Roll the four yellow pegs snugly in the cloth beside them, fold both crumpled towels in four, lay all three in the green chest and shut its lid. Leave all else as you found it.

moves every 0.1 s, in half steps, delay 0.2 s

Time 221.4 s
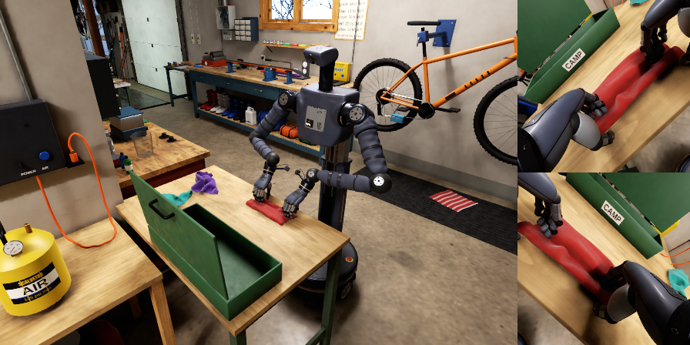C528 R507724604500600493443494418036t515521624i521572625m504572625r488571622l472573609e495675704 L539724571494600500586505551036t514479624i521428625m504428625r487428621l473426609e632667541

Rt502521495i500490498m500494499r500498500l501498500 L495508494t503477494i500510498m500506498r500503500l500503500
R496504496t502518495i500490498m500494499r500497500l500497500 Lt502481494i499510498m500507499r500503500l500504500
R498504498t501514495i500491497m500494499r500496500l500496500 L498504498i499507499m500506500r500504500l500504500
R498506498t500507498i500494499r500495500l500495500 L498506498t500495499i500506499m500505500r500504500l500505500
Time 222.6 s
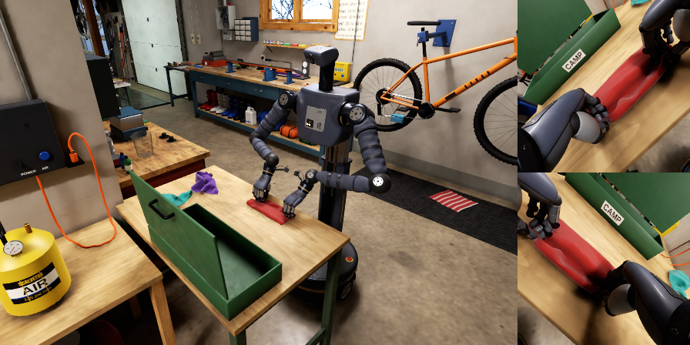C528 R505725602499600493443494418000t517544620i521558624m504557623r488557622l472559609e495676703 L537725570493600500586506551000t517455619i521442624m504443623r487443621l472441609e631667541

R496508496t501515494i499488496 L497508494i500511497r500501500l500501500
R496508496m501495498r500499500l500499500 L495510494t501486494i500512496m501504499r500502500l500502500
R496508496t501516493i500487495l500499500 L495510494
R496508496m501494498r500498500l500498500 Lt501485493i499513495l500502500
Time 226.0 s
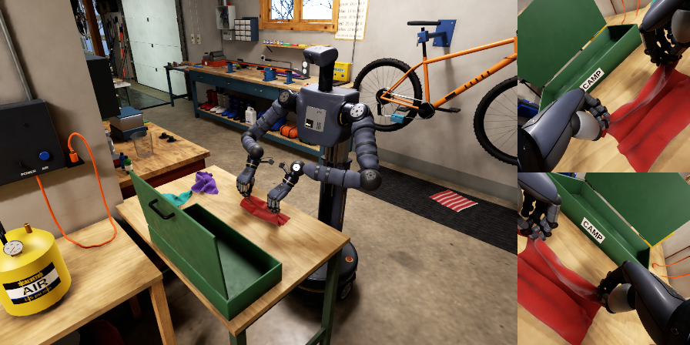C528 R484704582501600495442497418000t517545622i521558626m504553624r488550622l472553609e484669683 L516704550494600501585505552000t516454621i521442626m504447624r487450621l473448609e615658533

R493500495498500502500
Rm501495498
L500500500
hold
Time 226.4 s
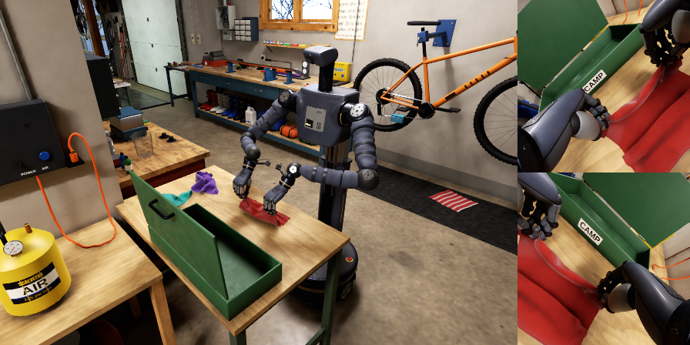C528 R481704579500600495443496418000t518546622i522558626m504553624r488550622l472552609e484668682 L513704548494600501585505552000t516454621i521442626m504447624r487450621l473448609e614658533

R500502500
R496504496 L498502498
R491506493 L493506493
R485510488 L484512486
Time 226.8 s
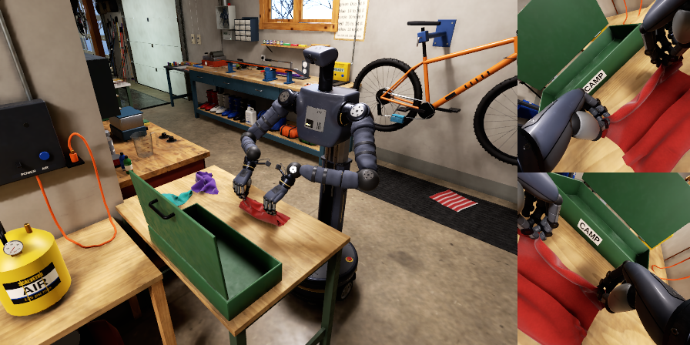C528 R481705579500600495443495418000t518545622i522558626m505553624r488550622l472552609e484668682 L513705547494600501585505552000t516454621i521442626m504447624r487450621l473448609e614658533

R478516480 L478518480
R475522477 L474522479
R473526477 L473526477
R475528477 L475528477498500500500e480500502
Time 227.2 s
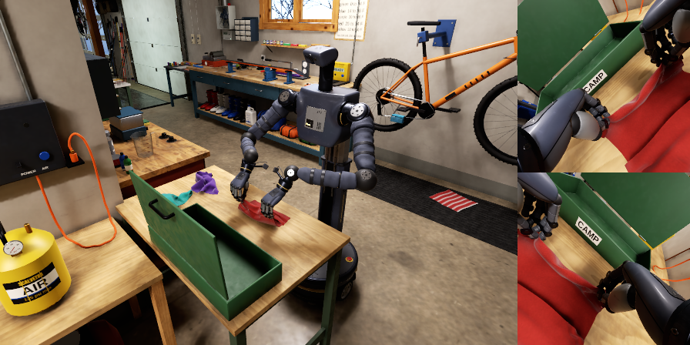C528 R477708575500600495443496418000t518545622i522558626m505553624r488550622l472552609e484669679 L508708544494600501585505552000t516454621i521442626m504447624r487450621l473448609e611659534

R477530476498500500500 L477528478
R477532478 L477530478
R478532480 L477532478
R480532482 L480532482
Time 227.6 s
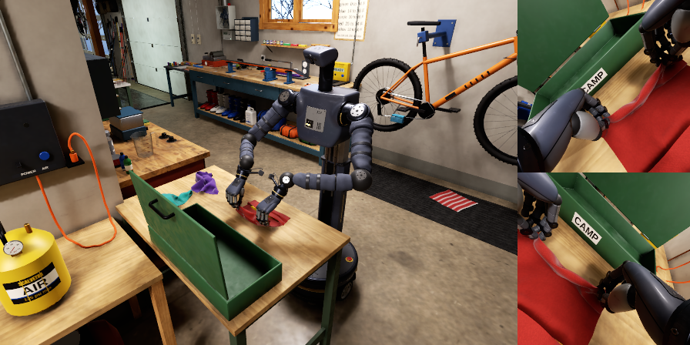C528 R471715570500600494443495418000t518545622i522558626m505553624r488550622l472552609e485669674 L503715539494600500586505552000t516454621i521442626m504447624r487450621l473448609e606659535

R482530486 L484530486
R489522489 L489522489
R493514495 L493514493
R498506496
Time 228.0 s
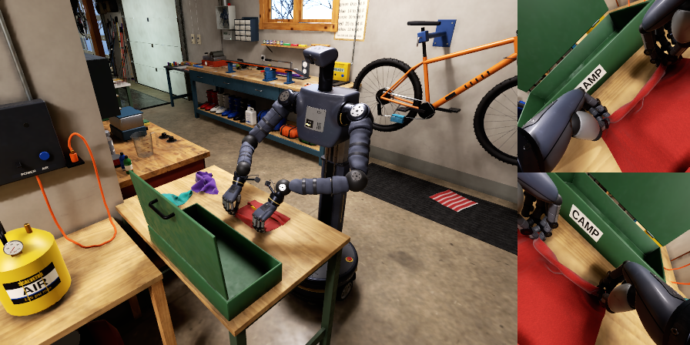C528 R468721567500600494443495418000t518545622i522558626m505553624r488550622l472552609e486670671 L499721535494600500585505552000t516454621i521442626m504447624r487450621l473448609e603661537

L500502500
hold
hold
Lt502483492
Rt499510495i498489495m500500499r499505500l499505501 Lt501492496i499510496m500500499r500495501l499495501
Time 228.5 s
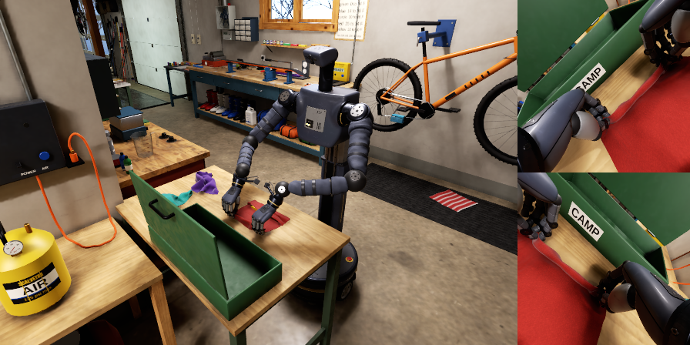C528 R467722566500600494443495418000t518545622i522558626m505553624r488550622l472552609e487670670 L499722535494600500585505552000t516454621i521442626m504447624r487450621l473448609e603661537

Rt498492501i498502499m499510501r499514501l499513501 Lt499509502i500498499m500490501r500488501l499488501
Rt497480502i499511499m500513500r500517500l499518500 Lt499521503i500490499m500484501r500484501l499484500
Rt498477503i499512500m500515501r501512500l501514499 Lt499524504i500488500m500485501r501489499l501486499
Ri500510500r501508499l501509499 Lr500491499l500491499
Rt500494501 Lt499506500i500496500r500494500l501495500
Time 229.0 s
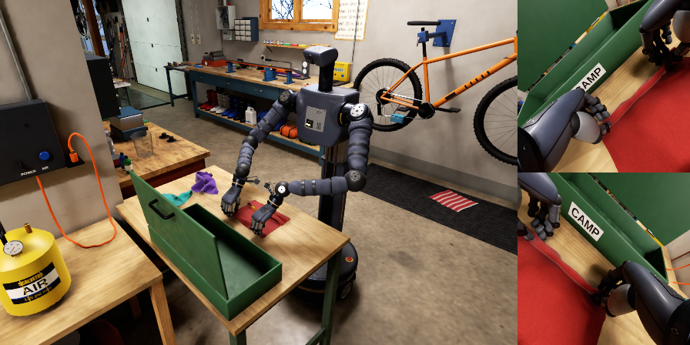C528 R467722566500600494443495418021t515530624i521567625m504565625r487566622l471569610e487670670 L499722535494600500585505552022t515470624i521434625m504433625r488435622l472432609e603661537

Ri500501500m500501500 Lt500501500
hold
hold
Ri500499500
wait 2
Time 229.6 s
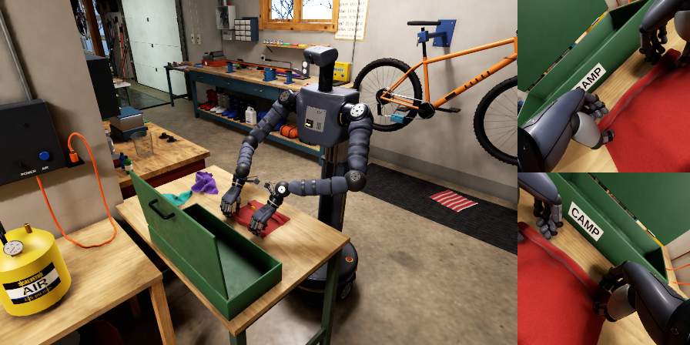C528 R467722566500600494443495418031t515524624i521570625m504570625r488570621l472573609e487670670 L499722535494600500585505552032t515477625i521430625m504430625r488429622l473427609e603661537

R500492500t500499500i500501500m500501500r500501500l500501500e492492501 L500492500t500501500m500499500l500499500
R498480500t500497500i500503500m500503500r500504500l500503500 L498482498t500503500i500497500m500497500r500497500l500497500
R498466498 L498466498500502500500
R500456500500502498500t500497500i500503500m500503500r500503500l500503500 L500456500502500500500t500503500i500497500m500497500r500497500l500497500
R507452505505504489500 L505452508509496493500
R517456512512506483500t500498500i500502500m500502500r500502500l500502500 L514458517517494486500t500502500i500498500m500498500r500498500l500498500
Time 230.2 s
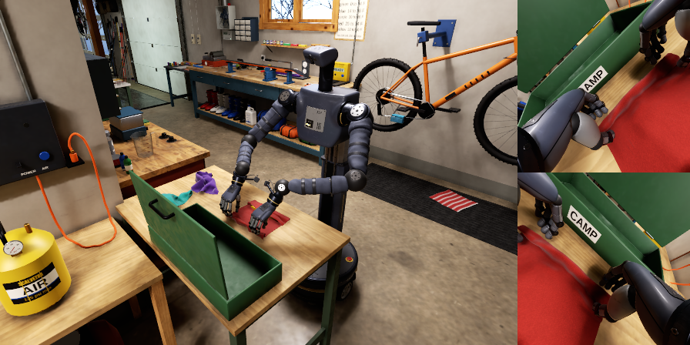C528 R467715566500600494442495419037t515521624i521573625m504573625r488574622l472575609e484668670 L499715535494600501586505551037t515479624i521427625m504427625r487426622l473424609e603659536

R532464521514508480500 L521464528519492486500e496478486
R541472526512508483500i500501500 L528474535517492488500
R535484524509506487500 L526482531513494491500
R524492517505504491500 L519490522509498493500
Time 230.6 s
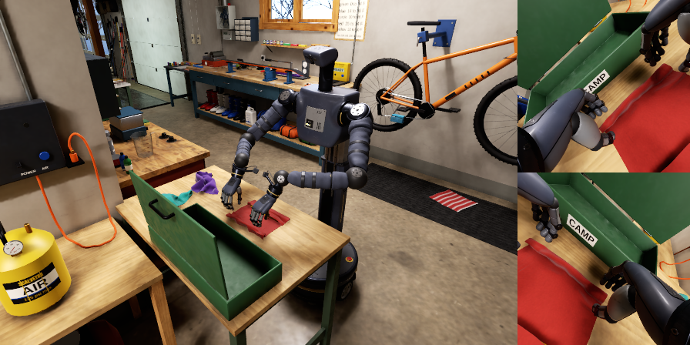C528 R474707571513599502438510422041t515519624i521575625m504575625r488576622l472577609e482666670 L503708540502599513583491556041t515481624i521425625m504425625r487425622l473423609e603655533

R511498509 L507496511
R504500502
hold
hold
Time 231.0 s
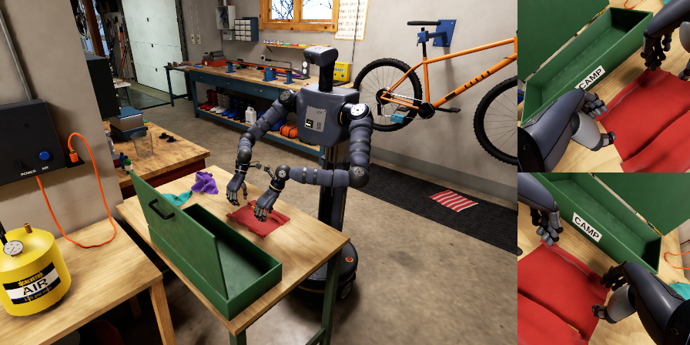C528 R477706573517599504437514423041t515519624i521575625m504575625r488576622l472577609e483666671 L506706544505598517582486556041t515481624i521425625m504425625r487425622l473423609e603655533

R506500499502500498500t500498500i500501500m500501500r500501500l500501500 L508498497
R514500496504500498500t500496500i500504500m500504500r500504500l500504500 L517494492498500500500
R527502493508502495500t500496500 L533490486494500501500
R541504491511504493500t500497500i500503500m500503500l500503500 L546488481492500503500
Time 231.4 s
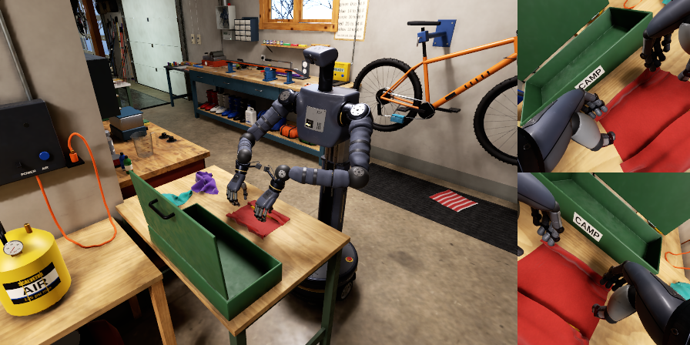C528 R478706573518598505437515424044t515517624i521576625m504576625r488577622l472579609e483666670 L507706543505599516582486556041t515481624i521425625m504425625r487425622l473423609e605654532

R549506493513506491500t500495500i500505500m500504500r500504500l501505500 L558490478492502503500
R551508492513506491500t500496500i500503500l501503500 L562490477490502503500
R551510492513506491500t500493500i500506500m500506500r500506500l501504500 L562492479490502503500
R552512494513506491500t500497500i500503500m500503500r500503500 L562494481490502503500
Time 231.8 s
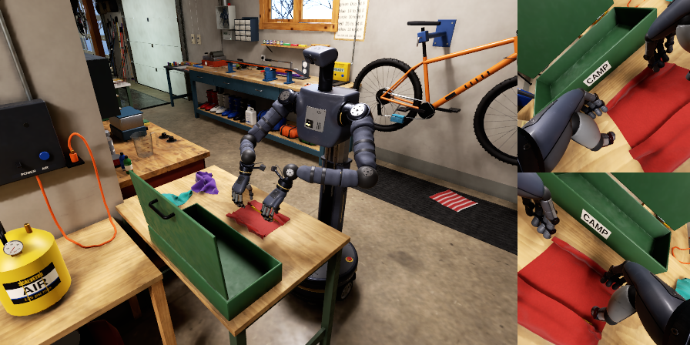C528 R489708571525596513436526428054t515512625i521581625m504581625r488582622l473585609e486667663 L519703538503599510582492556041t515481624i521425625m504425625r487425622l473423609e617653530

R552514494513506491500t500494500i500506500m500506500r500506500l500504500 L563496483490502503500
R556516496511506491500t500497500m500504500r500504500l500504500e519506474 L563498485490502503500e566476495
R556520496509506491500t500495500i500505500m500506500r500505500l500503499 L563502487492504503500
R550522499507504491500t500496500i500504500r500504500l500503499 L561504489496504500500
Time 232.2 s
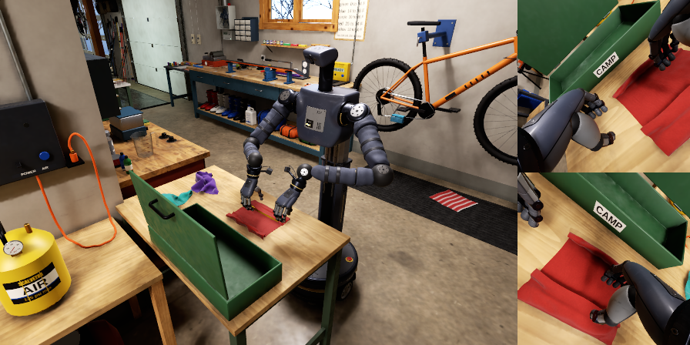C528 R500711570532592520435537434066t515507625i521587625m504587625r488588622l473590609e491669657 L532702534501600502583498555041t515481624i521425625m504425625r487425622l473423609e632649528

R538526502507502493500t500496500m500503500l499505498 L559508491498504500500
R523528506506502495500i500502500r500502500 L552510494500504500500
R511526507 L538510498500504500500
R504520504 L522506500
